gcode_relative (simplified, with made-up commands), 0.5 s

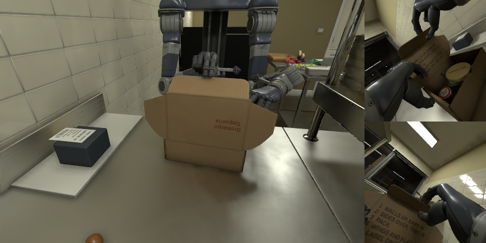R 556 -2 259, 91 -7 -40, 40 -3 92, 26, tips 16 26 124, 25 68 125, 9 67 125, -10 41 59, -22 41 53. L 541 127 129, 42 -38 -83, -62 55 -56, 62, tips 15 -8 124, 24 -84 125, 6 -85 125, -10 -40 66, -21 -39 60. Base. Camera 1100 17 404, -87 -15 -46, -17 99 0

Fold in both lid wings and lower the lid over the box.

T1 G91 G1 X-31.2 Y-68.1 Z18.5 A0.3 B11.0 C2.6 S57.9
T1 M100 (thumb) -0.6 -6.1 -0.3
T1 M100 (index) -0.2 5.2 0.1
T1 M100 (middle) -1.4 8.2 0.1
T1 M100 (ring) 0.2 0.1 4.2
T1 M100 (little) 0.5 -1.8 4.7
T2 G91 G1 X33.1 Y84.7 Z42.1 A1.9 B1.7 C18.8 S57.6
T2 M100 (thumb) 0.1 -2.4 0.1
T2 M100 (index) -0.1 0.3 0.5
T2 M100 (middle) 1.0 0.3 0.0
T2 M100 (ring) 0.0 0.1 -1.7
